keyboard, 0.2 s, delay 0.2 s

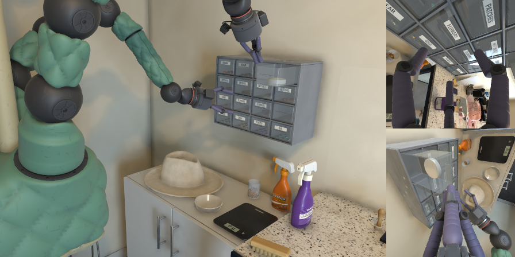R 208 75 1021, 44 81 40, -18 51 -84, 2. L 142 266 1223, 89 24 38, 22 -97 9, 82. Camera 722, 1 29 96, 100 -2 0

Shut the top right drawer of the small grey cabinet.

R> d13 f1 w13 x2
